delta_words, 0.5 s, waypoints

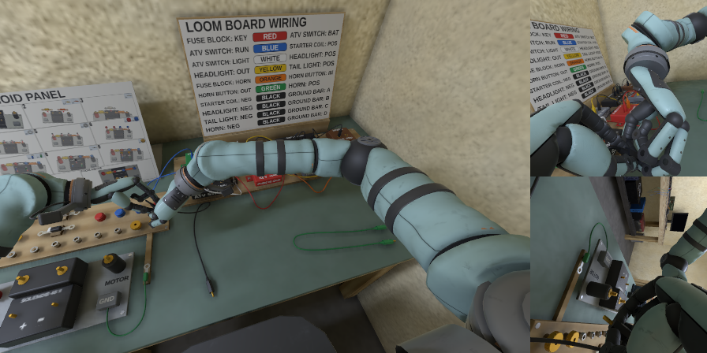R -236 430 269, -64 70 30, -41 1 -91, 0, tips 15 30 90, 16 47 91, 6 38 52. L -242 409 269, 64 76 -16, -51 26 -82, 0, tips 12 -31 105, 13 -50 106, 5 -37 54. Base. Head -16 43. Camera 545, 2 74 67, 100 -3 0

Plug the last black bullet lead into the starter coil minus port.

R right 0 tipaway 0 open 4t500497499i500504500m500500500 L right 0t502486495i503515494m500499499 B500500500 E499500
